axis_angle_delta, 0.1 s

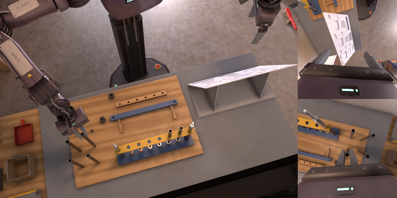R 466 -438 236, 34 4 -94, 11 -99 0, 13. L 464 297 475, 0 0 -100, -86 50 0, 110. Base. Camera 831 -284 1216, -36 15 -92, 45 89 -3

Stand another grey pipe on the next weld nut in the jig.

right position: 0.6 2.7 3.6; rotation: -0.90 0.20 0.38 0.1; gripper: 0.0
left position: -0.1 0.0 0.0; rotation: -0.99 -0.12 -0.02 0.1
base: 0.0 0.0 0.0
